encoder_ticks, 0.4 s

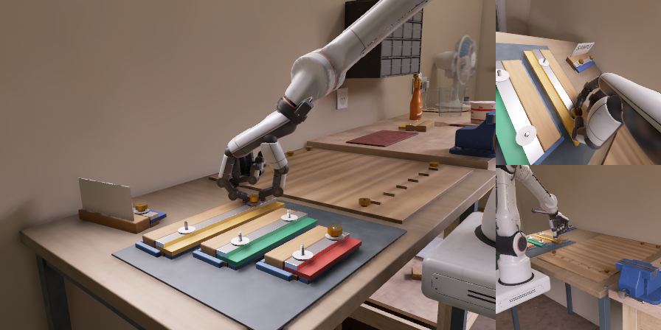R joints -25 -2 129 6 17 -17, 525 247 34, -1 0 -100, 87 49 -1, 6, tips 18 46 155, 31 84 157, 9 63 98, -14 59 88, -30 57 79. Torso joints 435. Camera -38 858 317, 67 -71 -24, -73 -68 -4
1760,2028,3520,2111,2246,1850,6,18,46,155,31,84,157,9,63,98,-14,59,88,-30,57,79,435

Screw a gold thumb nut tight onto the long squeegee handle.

1758,2028,3520,2105,2246,1856,5,26,43,154,25,88,157,9,63,98,-14,59,87,-30,57,79,435
